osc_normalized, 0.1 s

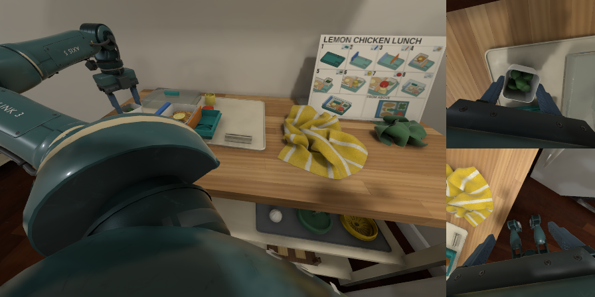R 416 -18 247, 0 0 -100, 0 -100 0, 110. L 50 693 65, -1 1 -100, 89 45 -1, 64. Base. Head 58 42. Camera 74 71 320, 39 63 -67, 85 -53 0

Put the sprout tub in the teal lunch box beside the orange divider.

[0.000, 0.000, 0.000, 0.000, 0.000, 0.000, -1.00, 0.023, -0.014, 0.124, 0.000, -0.001, 0.007, 0.02, 0.000, 0.000, 0.000, 0.000, 0.000]
